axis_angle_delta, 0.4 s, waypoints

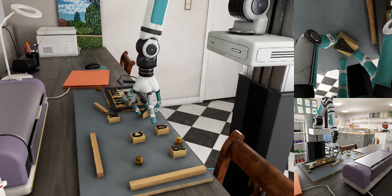R 461 21 40, 3 -3 -100, -92 -38 -1, 43, tips 0 -29 147, 109 -36 133, 17 24 147, -17 24 147, -111 -36 131. Base. Camera 622 858 436, -18 -91 -37, -98 19 1

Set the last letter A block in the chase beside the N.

position: 0.0 0.0 0.3; gripper: 2.6; thumb: 0.0 0.4 -0.2; index: 0.0 0.0 -0.1; middle: -0.1 -0.2 -0.2; ring: 0.1 -0.1 -0.1; little: 0.1 0.0 0.1
